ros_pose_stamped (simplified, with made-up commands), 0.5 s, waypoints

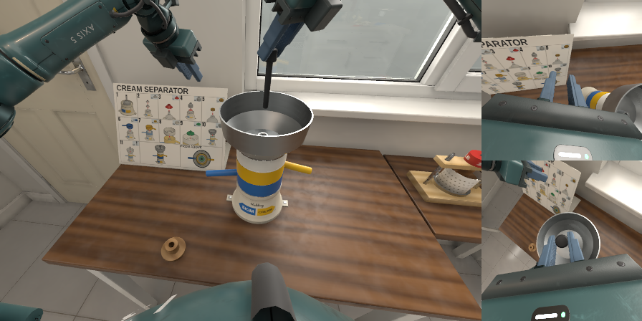R 499 0 445, 39 43 -81, 74 -67 0, 22. L 627 196 353, 54 -17 -82, -31 -95 -1, 22. Base. Camera 112 9 531, 73 9 -67, 12 -99 0
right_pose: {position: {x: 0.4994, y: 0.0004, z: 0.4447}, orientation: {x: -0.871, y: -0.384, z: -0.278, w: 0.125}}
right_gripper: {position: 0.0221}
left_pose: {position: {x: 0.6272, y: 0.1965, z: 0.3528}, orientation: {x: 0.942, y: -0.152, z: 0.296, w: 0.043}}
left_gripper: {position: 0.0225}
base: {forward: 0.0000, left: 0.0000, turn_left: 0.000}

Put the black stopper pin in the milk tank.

right_pose: {position: {x: 0.4999, y: 0.0000, z: 0.3881}, orientation: {x: -0.872, y: -0.384, z: -0.278, w: 0.124}}
right_gripper: {position: 0.0003}
left_pose: {position: {x: 0.6271, y: 0.1965, z: 0.3528}, orientation: {x: 0.942, y: -0.152, z: 0.296, w: 0.043}}
